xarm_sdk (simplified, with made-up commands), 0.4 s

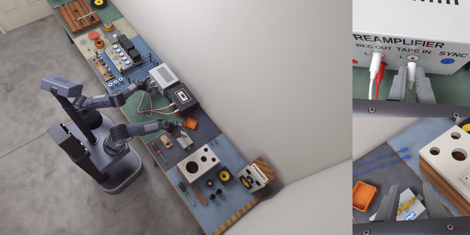R 461 -472 255, 52 -48 -70, -68 -73 0, 34. L 632 60 81, 73 -9 -68, -12 -99 -1, 12. Base. Camera -70 -846 1779, 34 30 -89, 72 -69 4
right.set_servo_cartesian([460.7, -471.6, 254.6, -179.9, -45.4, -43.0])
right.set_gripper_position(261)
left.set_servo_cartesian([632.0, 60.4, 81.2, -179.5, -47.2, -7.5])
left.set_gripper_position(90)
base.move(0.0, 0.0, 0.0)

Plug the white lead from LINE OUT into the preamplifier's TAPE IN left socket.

right.set_servo_cartesian([460.3, -471.4, 254.8, -179.9, -45.3, -43.0])
left.set_servo_cartesian([648.1, 58.0, 81.6, -179.5, -47.2, -7.5])
left.set_gripper_position(0)
base.move(-0.1, 0.0, 0.0)
